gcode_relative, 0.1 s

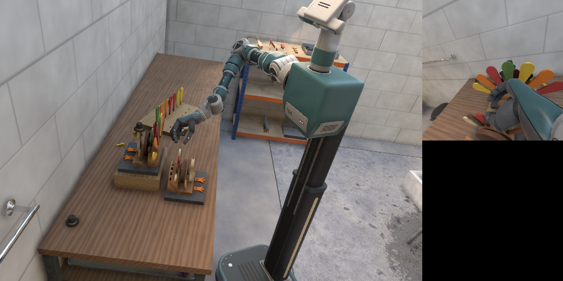R 443 -221 224, 39 67 -64, 88 -47 5, 21, tips 15 29 124, 24 65 125, 6 66 125, -10 40 66, -22 39 59. Base. Camera 833 824 960, -38 -75 -54, -92 37 13

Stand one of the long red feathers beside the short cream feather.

G91 G1 X-1.9 Y-4.0 Z-0.1 A0.2 B-0.1 C0.0 S21.1
M100 (base) -0.9 -1.7 0.0
